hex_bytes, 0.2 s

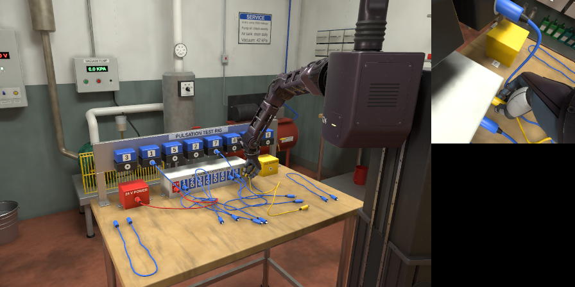R 144 549 1351, -46 88 9, 80 37 47, 7, tips 11 27 104, 18 47 106, 0 46 106, -11 41 102, -25 41 92. Base. Camera 1414, 0 28 96, 100 0 0

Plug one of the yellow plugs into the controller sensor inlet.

7AE8087EA800800800FFF800800800800800800800800800800800800800800800800800800
